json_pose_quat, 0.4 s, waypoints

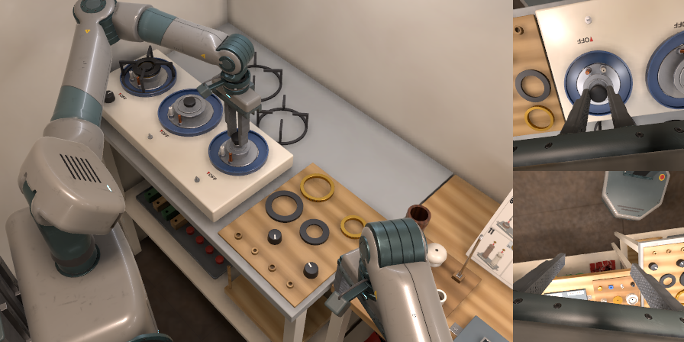R 432 -261 274, 0 0 -100, 0 100 0, 128. L 494 370 122, 0 0 -100, -28 96 0, 33. Base. Camera 108 -522 1135, 28 58 -77, 90 -44 0
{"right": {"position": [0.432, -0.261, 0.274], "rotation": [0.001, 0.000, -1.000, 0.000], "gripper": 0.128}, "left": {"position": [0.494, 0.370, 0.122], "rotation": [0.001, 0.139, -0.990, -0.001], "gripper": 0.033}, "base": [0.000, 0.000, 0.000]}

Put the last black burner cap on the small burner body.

{"right": {"rotation": [0.002, 0.000, -1.000, 0.000]}, "left": {"position": [0.494, 0.370, 0.112], "gripper": 0.023}}
